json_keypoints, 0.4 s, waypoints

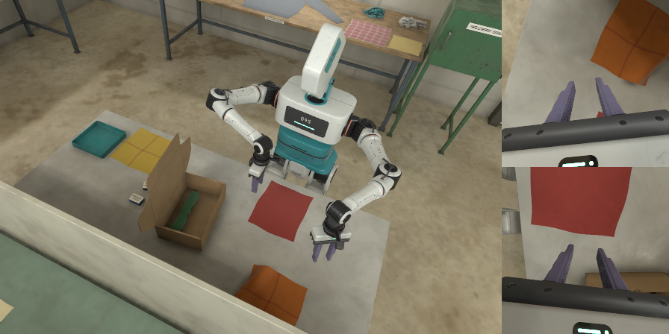R 432 -69 158, 0 0 -100, 100 7 0, 48. L 624 309 196, 11 6 -99, 62 -79 2, 43. Base. Camera 1275 281 1327, -59 -28 -75, -49 87 7
{"right": {"points": [432.3, -68.9, 277.8, 398.1, -71.8, 157.8, 466.1, -67.1, 157.7]}, "left": {"points": [610.5, 301.6, 314.8, 643.4, 284.1, 196.5, 604.3, 333.6, 195.1]}, "base": [0.0, 0.0, 0.000]}

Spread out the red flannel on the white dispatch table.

{"right": {"points": [432.3, -68.8, 277.8, 398.1, -71.7, 157.8, 466.1, -67.1, 157.7]}, "left": {"points": [647.5, 289.5, 209.4, 683.9, 265.4, 93.3, 669.5, 326.9, 93.2]}}
